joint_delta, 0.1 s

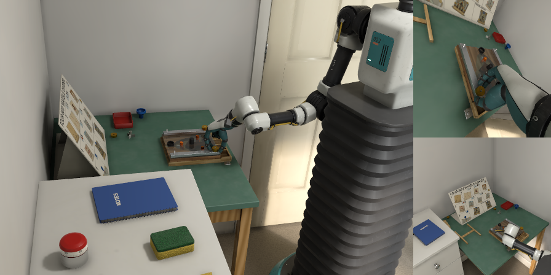R joints 3 5 90 -28 -75 63, 428 -352 62, 0 0 -100, 50 -86 1, 29, tips 15 25 124, 23 69 125, 6 69 125, -10 41 65, -22 39 59. Torso joints 453. Base. Camera 1251 977 978, -44 -75 -49, -88 48 6

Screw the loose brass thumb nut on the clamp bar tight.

R500500498500501501498t500502500i500498500m500498500r500500500l500500500 B500500500
